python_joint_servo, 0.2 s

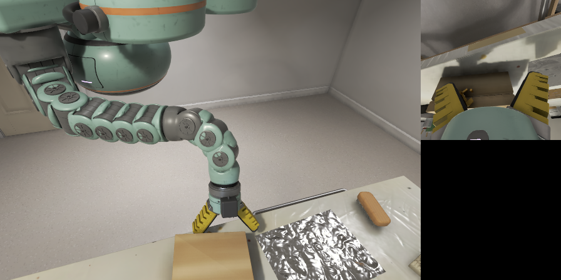R joints -68 27 -20 4 -29 -30 68, 272 537 37, 35 25 -90, -59 81 -1, 87. Torso joints 558. Camera 528 629 521, -69 -37 -63, -48 88 1
arm.servo_j([-1.193, 0.479, -0.344, 0.068, -0.503, -0.529, 1.195])
arm.gripper.move(0.087)
torso.move(0.558)

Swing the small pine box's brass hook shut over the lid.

arm.servo_j([-1.237, 0.484, -0.315, 0.054, -0.485, -0.512, 1.209])
